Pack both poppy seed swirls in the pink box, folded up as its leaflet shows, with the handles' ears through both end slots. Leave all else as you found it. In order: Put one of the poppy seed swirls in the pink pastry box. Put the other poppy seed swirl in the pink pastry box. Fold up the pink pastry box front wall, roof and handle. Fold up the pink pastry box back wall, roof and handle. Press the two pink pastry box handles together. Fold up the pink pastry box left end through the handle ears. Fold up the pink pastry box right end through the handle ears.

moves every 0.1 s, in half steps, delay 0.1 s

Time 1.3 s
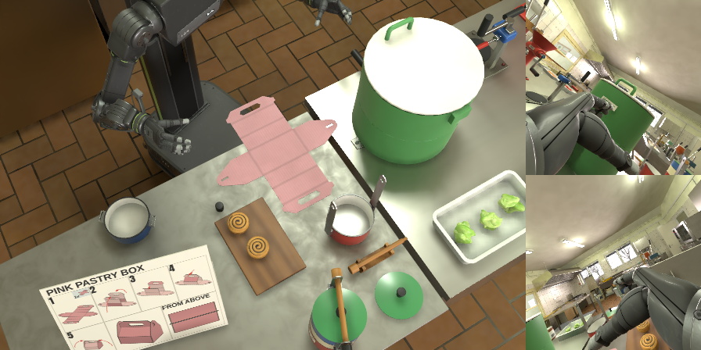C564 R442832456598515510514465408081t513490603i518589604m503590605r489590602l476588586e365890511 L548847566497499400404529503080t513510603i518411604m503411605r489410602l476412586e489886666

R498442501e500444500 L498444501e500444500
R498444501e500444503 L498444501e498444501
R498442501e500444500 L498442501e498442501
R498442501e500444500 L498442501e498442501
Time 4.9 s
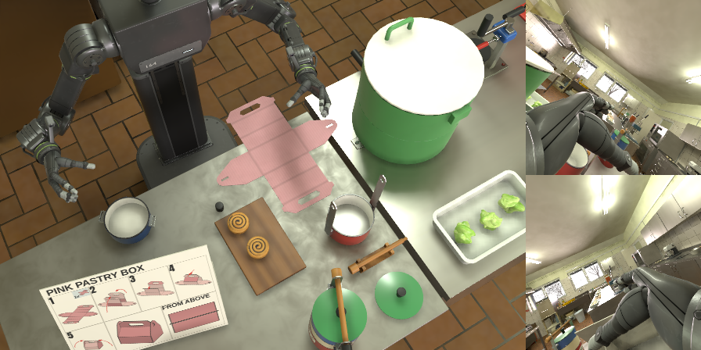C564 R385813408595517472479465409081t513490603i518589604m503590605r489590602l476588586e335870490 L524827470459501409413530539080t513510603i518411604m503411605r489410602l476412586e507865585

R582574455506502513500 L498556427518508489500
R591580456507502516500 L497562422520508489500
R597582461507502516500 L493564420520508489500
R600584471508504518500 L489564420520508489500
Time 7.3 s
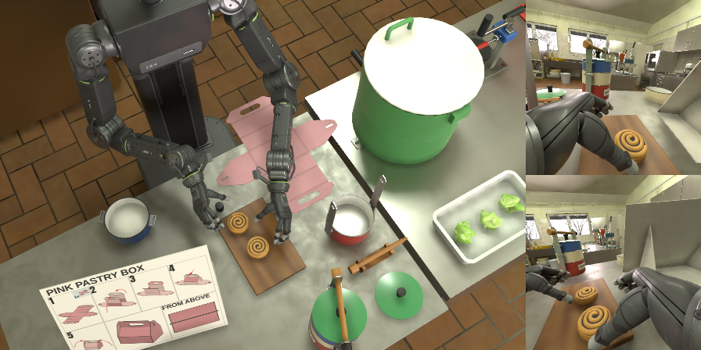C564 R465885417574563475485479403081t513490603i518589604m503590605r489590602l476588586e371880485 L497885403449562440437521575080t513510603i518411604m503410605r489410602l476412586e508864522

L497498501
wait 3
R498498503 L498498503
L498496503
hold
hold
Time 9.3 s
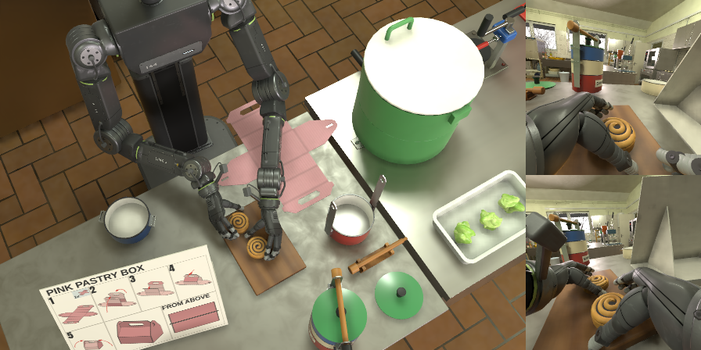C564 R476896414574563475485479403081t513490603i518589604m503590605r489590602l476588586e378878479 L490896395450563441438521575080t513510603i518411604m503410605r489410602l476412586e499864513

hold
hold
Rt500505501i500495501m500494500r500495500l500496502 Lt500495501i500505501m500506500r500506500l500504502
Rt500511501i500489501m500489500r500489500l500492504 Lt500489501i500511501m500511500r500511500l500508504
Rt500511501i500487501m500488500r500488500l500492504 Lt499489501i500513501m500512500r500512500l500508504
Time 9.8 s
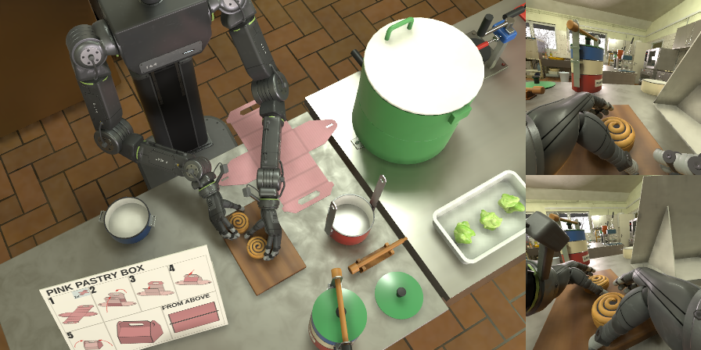C564 R476896414574563475485479403076t513495604i518583606m503584605r490584602l476584588e378878479 L490896395450563441438521575076t513505604i518417606m503416605r490416602l476416588e499864512

Rt500512500i500489500m500488500r500488500l500494503 Lt499488500i500511500m500512500r500512500l500506503
Rt500511500i500489500m500488500r500488500l501493502 Lt500489500i500511500m500512500r500512500l501507502
Rt500503500i500501500m500500499r500496500 Lt500498500i500499500m500499500r500504500
Rt500507501i500502500m500500499l500497501 Lt500494501i500498500m500500499l500503501
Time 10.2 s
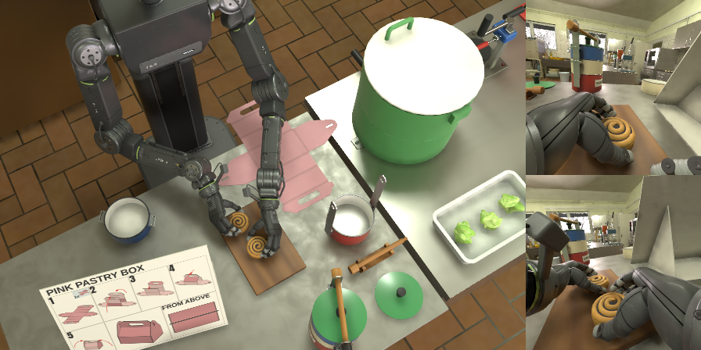C564 R476896414574563475485479403058t513502604i518571606m503575605r489572602l477575591e378878479 L490896394450563441438521575058t513498604i518429606m503424606r489428602l477426591e499864512

Rt499511501i500501500m500499500 L499498502t499490501i500499500m500501500
Rt499509500 Lr500501500
Rt499509500i500496500m500494500l500497500 Lt500491500i500503500m500506500l500502500
Rt499507500
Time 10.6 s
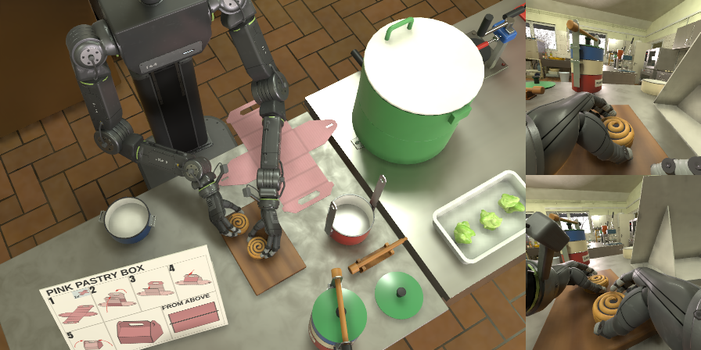C564 R476896414574563475485479403056t513506605i518571606m503578605r489574602l477573592e378878479 L490896394450563441438521575056t513494605i518428606m503422605r489426602l477426592e499864512

Rt499508500i500497500m501492500l500498500 Li500502500
Rl500499500 Li500502500m501507500r500503500l500501500
Rr500498500 Lt499492500i500503500
Rt500508499r500498500 Ll500501500
R499492502t500509499r500498500 L499492502t499492499m500506499l500501500
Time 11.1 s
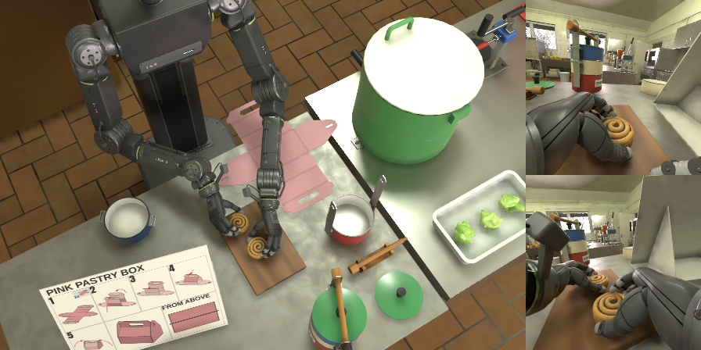C564 R476896414574563475485479403054t512506605i518569606m504576606r489573602l477571592e378878479 L490896394450563441438521575054t513494605i518430606m503424606r489428602l477428592e499863512

R499480502i500498499m500493499l500499500 L499480502
R497460501t500510499i500497499m500492499r500498500l500498500 L498460503t499491499m500507499r501502500l500501500
R493438500 L494436506t499490499i500503499l500502500
R475428499500498500500 L478428517
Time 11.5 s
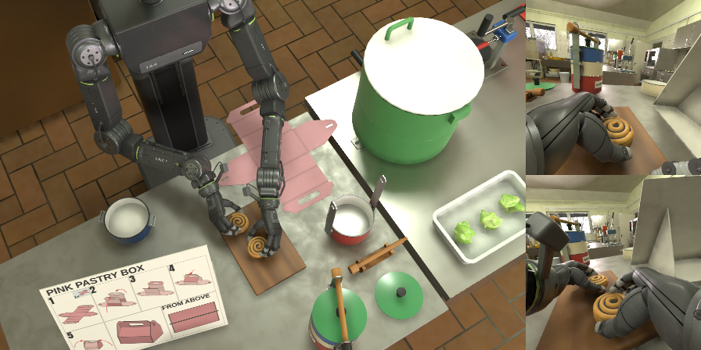C564 R476892414573563475485479403051t513507604i518567605m503575605r489573602l477569592e378877478 L490892394450563441438521575053t512493605i518431606m503425605r490428602l477430592e500864513

R447432495498494499500t500510499m500491499r501497500l500499500e445486468 L456432537500502500500t500490500m501508500r500502500l500502500
R418444494498492499500e411482469 L431444559e489534547
R391456497500488500500 L414454577500504500500
R377464505500488500500 L403462591
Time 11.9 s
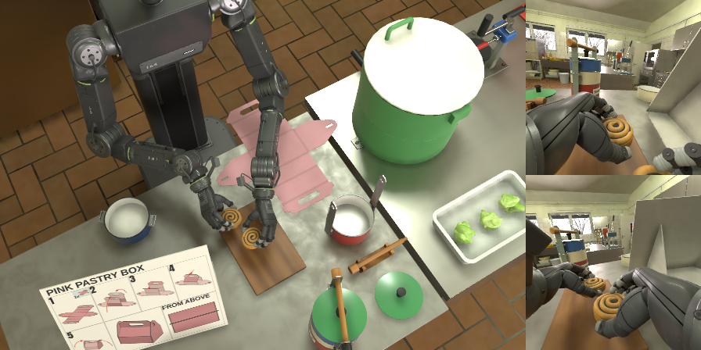C564 R467882413574563477488479403050t513508604i518567605m503574605r490572602l477568592e366875474 L483882400449563441438521576051t512493605i518432605m503426606r490429602l477432592e498868520

R371468515500486500500 L400468599499506502500
R372468525500486500500 L404470606499506502500
R375470536500486500500e353438507 L411470610499506502500
R393472540500486500500 L424472602499506502500t500490499m500507499r500503500
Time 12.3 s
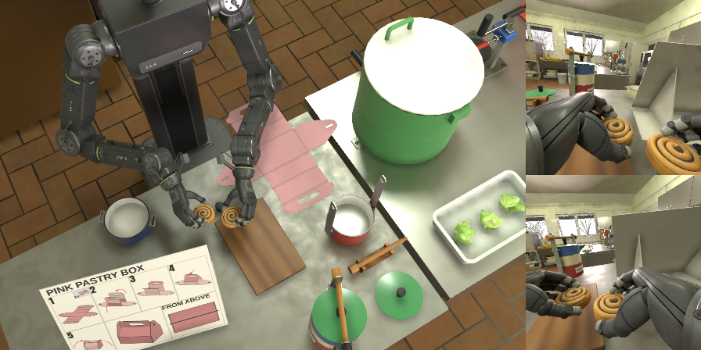C564 R447877415576563482494479402049t513508604i518567605m503574605r490571602l477568592e343868474 L467877416448563442440521577050t512492605i518432605m504426606r490429602l477432592e492876532

R418478538500488500500 L442478584
R446486529 L461486558500504500500
R471492518 Lt500490499i499502500m500508499l500501500
hold
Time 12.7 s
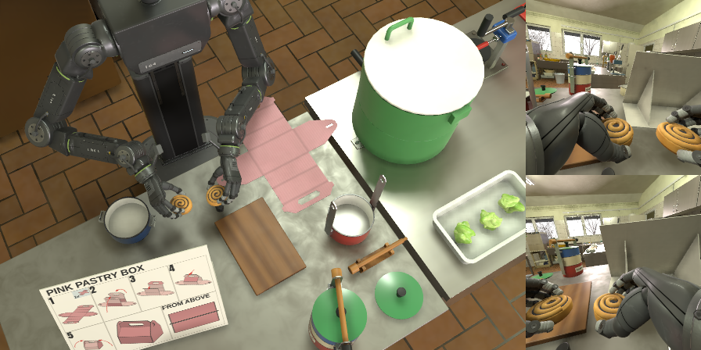C564 R434874421577563486500479402049t513509604i518567605m503573605r490571602l477568592e330861476 L459874428447563443441521578049t513492605i518433605m503427605r490430602l477432592e489879540

L497498505
L498498503
Rt499511499i500497500m501492499r499498500l500499500
Rl500498500
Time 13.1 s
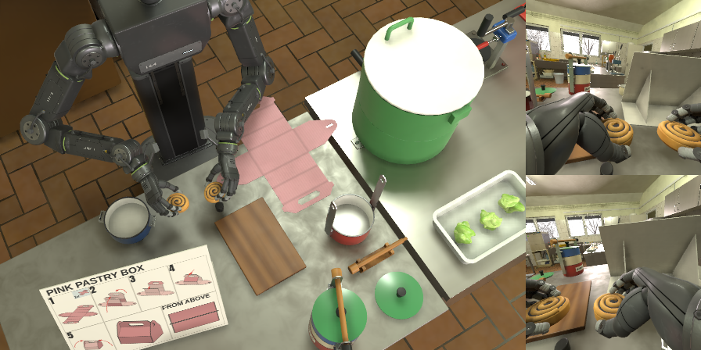C564 R433874421577563487500479402048t513509604i518566605m503573605r490571602l477568592e329860476 L458874429447563444442521578049t513492604i517433605m503427605r490430602l477433592e489879540

Le532488493
L499498502e570472483
Le604452473
Le616436464
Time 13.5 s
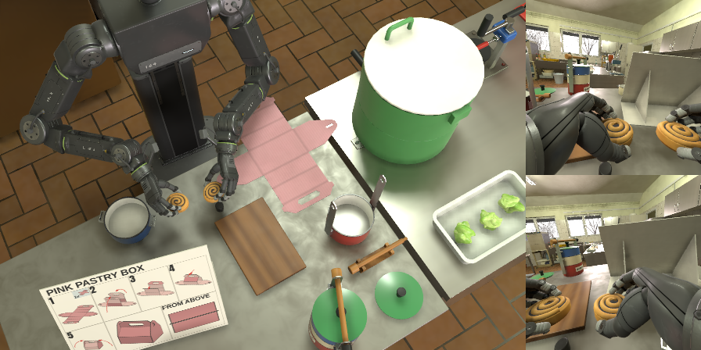C564 R433874421577563487500479402048t512509604i518565605m503573605r489571602l477566592e329860476 L457874429447563443442521578049t513492604i517433605m503427605r490430602l477433592e497875538

Le615424458
R501498503 Le608414454
Rm501492499r501497499 Le597408448
Le584404447
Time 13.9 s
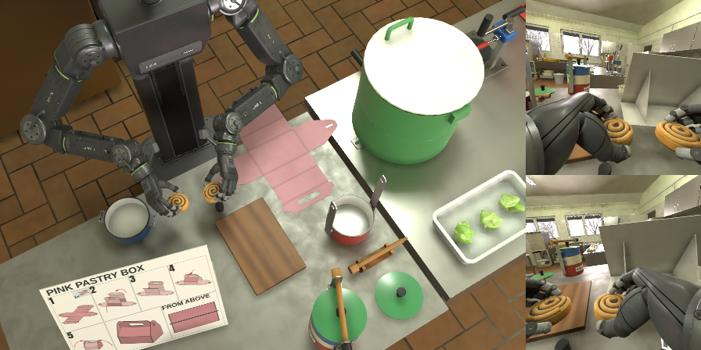C564 R433874421577563487500479402047t512509604i518565605m503573605r489570602l477566592e329860476 L457874429447563443442521578049t513491604i517433605m503427605r490430602l477433592e514863531

L505500503e561424459
hold
hold
hold
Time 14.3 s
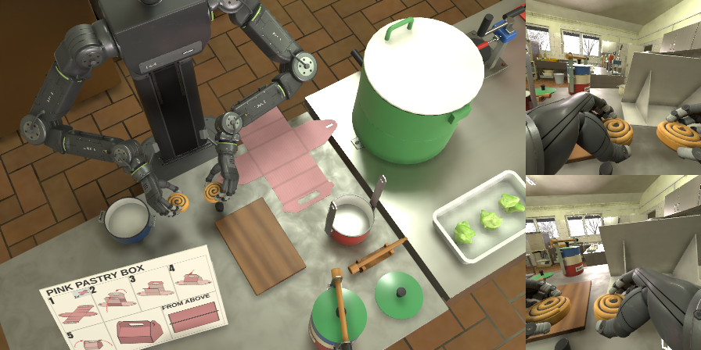C564 R433874421577563487500479402047t512509604i518565605m504573605r490570602l477566592e329860476 L458874429447563443441521578049t513491604i517433605m503427605r490430602l477433592e521854526

hold
hold
hold
B498505503
B495516508
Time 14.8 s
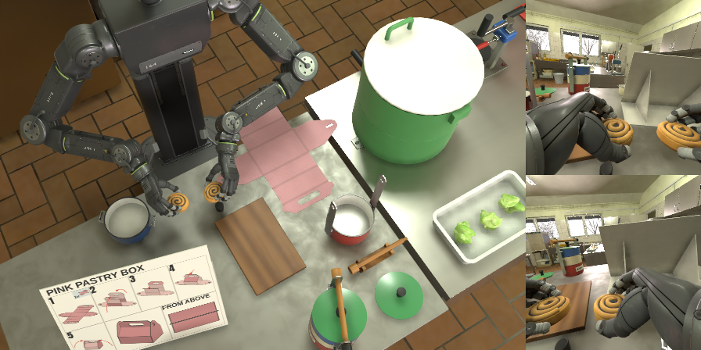C564 R433874421577563487500479402047t512509604i518565605m504572605r490570602l477566592e330860477 L458874429447563444442521579049t513491604i517433605m503427605r490430602l477433592e522854526

B491528515
B487539522
B483548527
L503498507 B481555529
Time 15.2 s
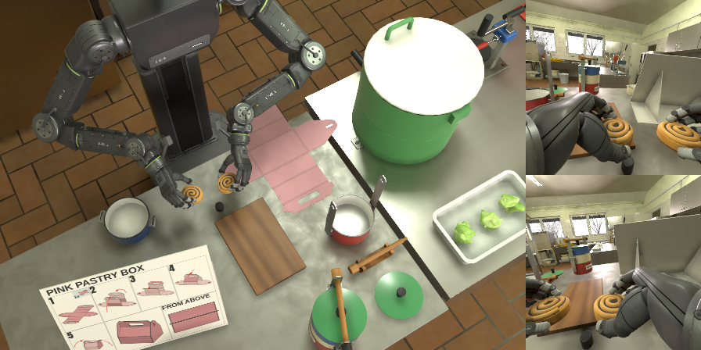C564 R450874433577563491506479402047t512509604i518565605m504572605r490570602l477566592e346861484 L474874442450563441438521575049t513491604i517433605m503427605r490430602l477433592e535854546

B480558531
Rt501510499r500498500 B480557531
B481553530
B484547526
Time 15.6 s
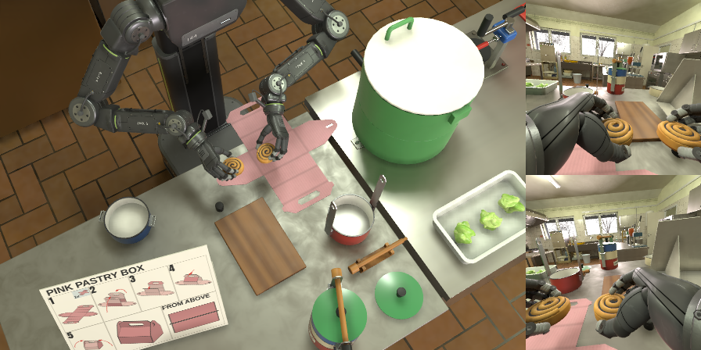C564 R479874456578563498515479403047t513509604i518565605m504572605r490570602l477566592e370860497 L502874468455563436431521569049t513491604i517433605m503427605r490430602l477433592e553854576

B487538521
B491527515
Rt499510500 B495515508
hold
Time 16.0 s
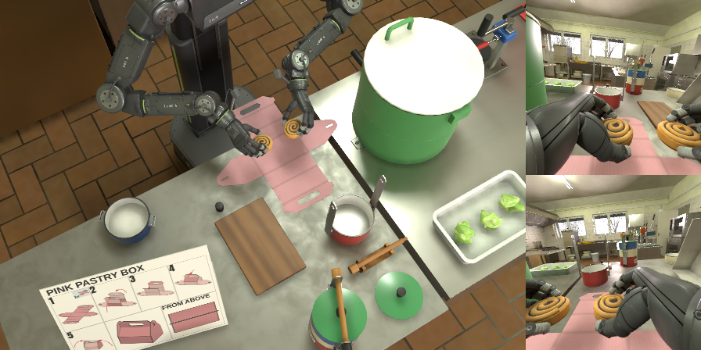C564 R495873472577563502520479404047t514509604i518565605m504572605r490569602l477566592e382860504 L518874485459563434427521565049t513491604i517433605m503427605r490430602l477433592e560854592

hold
hold
hold
Rt500511499m500493499
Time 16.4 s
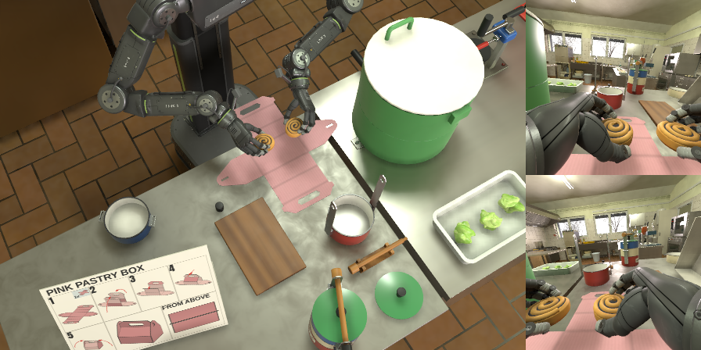C564 R495874471578563503520479404047t513509605i518565605m504572605r490569602l477566592e382860504 L517874484459563434427521565049t513491604i517433605m503427605r490430602l477433592e560854592

Lt499490500i501501501m502507499r499502499
hold
Rt499511499
hold
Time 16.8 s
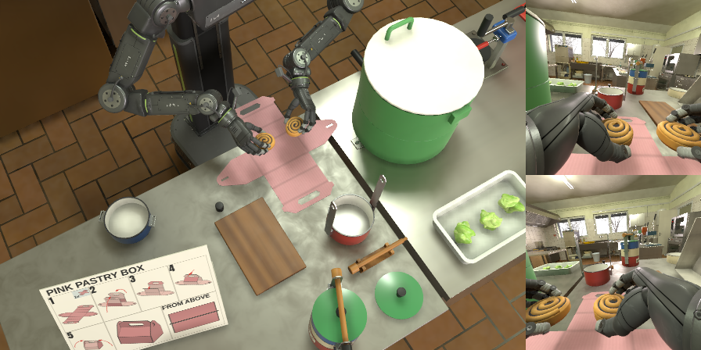C564 R495874472578563503520479404047t513509605i518565605m503572605r490569602l477566592e382860504 L518874485459563434427521565049t512492605i518433606m504427605r489431602l477433592e560854592

hold
hold
R502512504 L499512501
R502528504 L494528500
R506558505 L490556496
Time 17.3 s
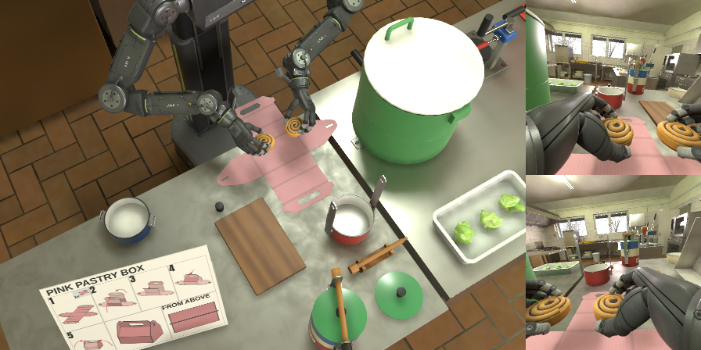C564 R495875472578563503520479404047t513509605i518565605m503572605r490569602l477566592e382861505 L518875485459563434427521565049t512492605i518433606m504427605r489431602l477433592e560855592

R509582508 L485582492
R510598509 L483596492e460542499
R509598508 L484598494e459540498
R507584507 L487584496t500490499i499502500m500507499r501502500
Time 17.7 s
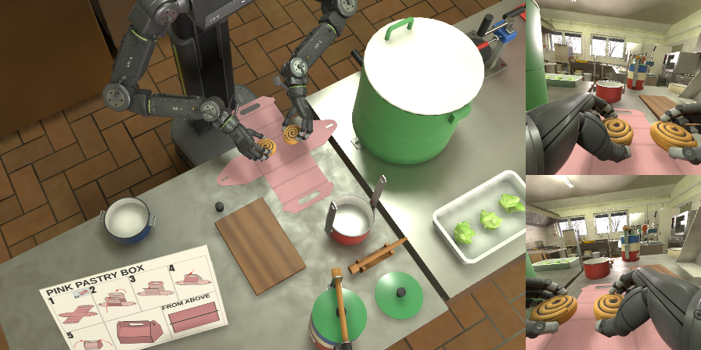C564 R497887472578563503520479404047t513509605i518565605m503572605r490569602l477566592e385867512 L515887483459563434427521565049t512491605i518433606m504427605r489431602l477433592e554861592

R504564504 L491564498
R502544504 L496544502
R500526503 L499526501
hold
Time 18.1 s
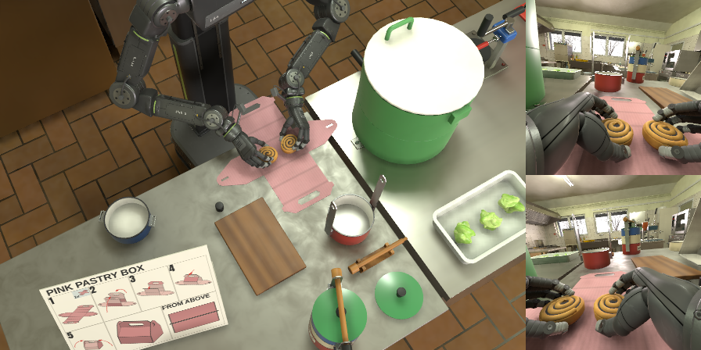C564 R497898473578563503521479404047t513509605i518565605m503572605r490569602l477566592e387870516 L514898482459563434427521565048t512491605i518433606m504427605r489431602l477433592e550865592

hold
hold
R500500503
hold
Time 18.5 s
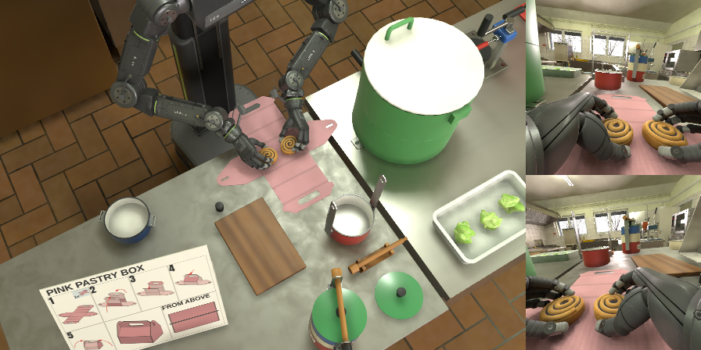C564 R497899473578563503520479404047t513509605i518565605m503572605r490569602l477566592e387871516 L514899482459563434427521565048t512491605i518433606m504427605r489431602l477433592e549865593

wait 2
Rt499508500m500494500 Lt501492499i500501499m500505499
Rt500503500i500499500m500498500r500499500 Lt500497500i500501500m500502500r500501500
Rt500499500i500501500m500501500r500501500l500501500 Lt500501500i500499500m500499500r500499500l500499500
Rt500499500i500502500m500501500r500502500l500502500 Lt499501500i500498500m500499500r500498500l500498500
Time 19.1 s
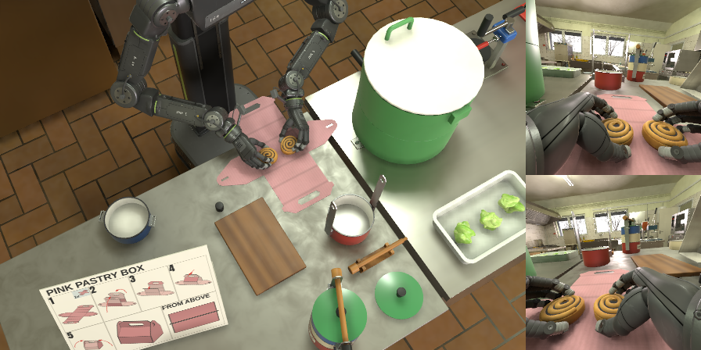C564 R497899473578563503520479404048t513508605i518565605m503573605r490570602l477566592e387871517 L514899482459563434427521565049t513492605i518433606m504427605r489431602l478433592e549865592

Rt500498500i500503500m500502500r500502500 Lt500502500i500498500m500498500r500498500l500497500
R499500501t500498500i500503500m500502500r500503500l500503500 Lt500502500i500497500m500498500r500497500l500497500
Rt500495500i500508500m500506500r500505500l500506500 Lt500505500i500493500m500494500r500494500l500494500
Rt500490500i500513501m500510500r500510500l500510498 Lt500510500i500486500m500490500r500490500l500490498
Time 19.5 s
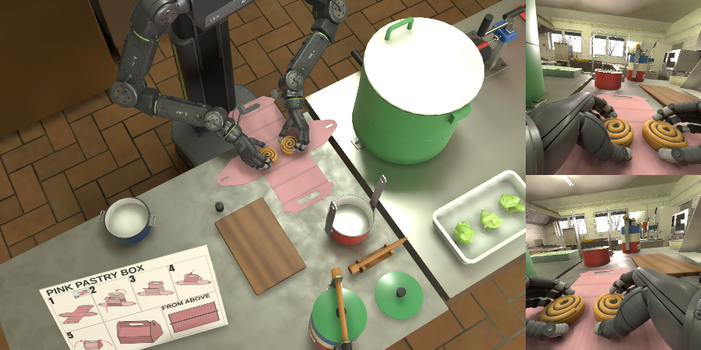C564 R497899473578563503520479404054t513505605i518568605m503576605r489573602l477570592e387871517 L514899482459563434427521565055t512495605i518430606m504424605r489428602l478429592e549865592

Rt500487499i500517500m500513500r500513500l500512496 Lt500512499i500486500m500488500r500487500l500488496
Rm500508500l500510496 Lm500493500
Rm500502500 Li500496499m500498499r500494500l499494497
Rl499503499 Lt500502500m500501500
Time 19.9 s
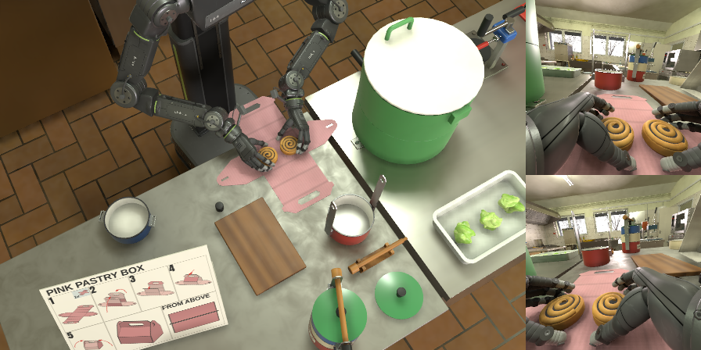C564 R497899473578563503520479404081t513493604i518586605m503588605r489586602l477583588e387871517 L514899482459563434427521565080t512507604i518415606m504412605r489414602l478416588e549865592

Rl499502499
hold
hold
hold
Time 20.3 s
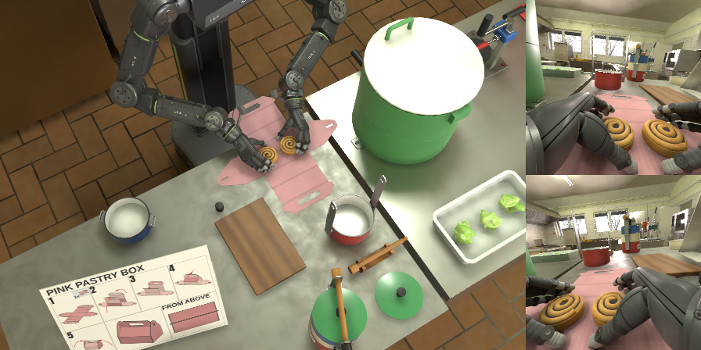C564 R497899473578563503520479404081t513492604i518587605m503587605r489587602l477585588e387871517 L514899482459563434427521565080t512508604i518417606m504414605r489413602l477415588e549865592

R499496501 L500496503
R497482500 L503484506
R493466496e489482474 L507468507
R496450486500498503500 L517450505
R504442474500496508500 L524440500500498497500
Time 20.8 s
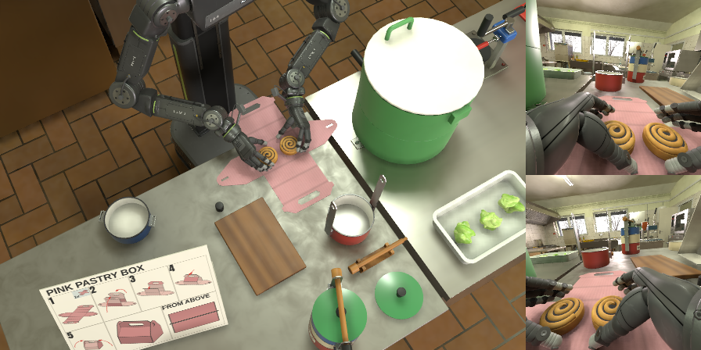C564 R497895472578563503521479404081t513492604i518587605m503587605r489587602l477585588e386868513 L515895483459563434427521565080t512508604i518417606m504414605r489413602l477415588e551863593

R529454450500492518500 L536450487497494492500e525474487
R556472426500488530500 L547466472495490488500e512480478
R577490408499484540500 L554484458493488483500e500488470
R588498396498482544500 L560492452493486483500e493496466
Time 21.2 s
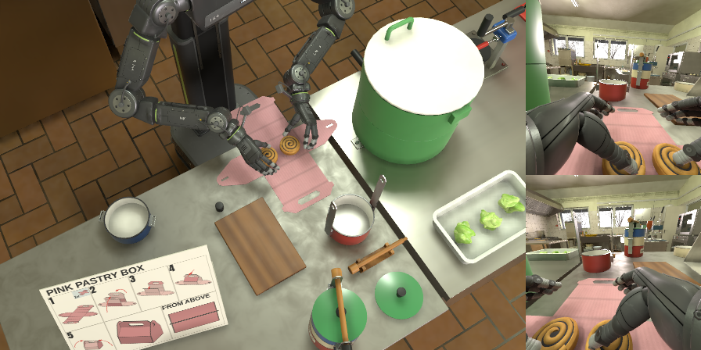C564 R504890462568573507528483406081t513492604i518587605m503587605r489587602l477585587e393862497 L522889479466564431426526561080t512508604i518417606m504414605r489413602l477415588e554860590

R594500393498480547500 L563496449493484481500e488498462
R598500392498480547500 L561496450493484481500
R598498392498480547500 L561496450493484481500
R595498397499480545500 L557496452493484481500
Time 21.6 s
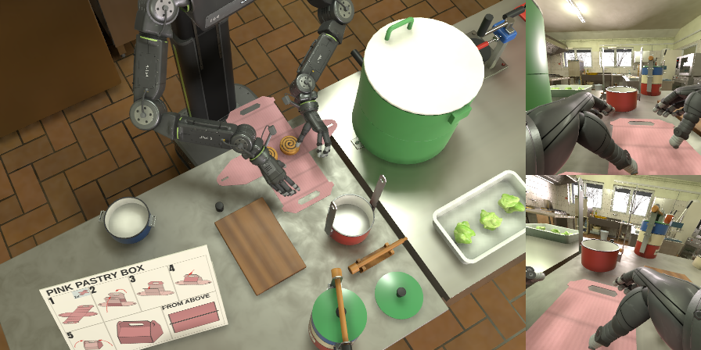C564 R518892444547587513542491410081t513492604i518587605m503587605r489587602l477585587e415852482 L533888470478564426424536554080t512508604i518417606m504414605r489413602l477415588e552860585

R579496415499484537500 L547496459495486485500
R561494439499488528500 L535496470495490488500
R536494466 L520496483
R518496484498496509500 L511498494498496496500
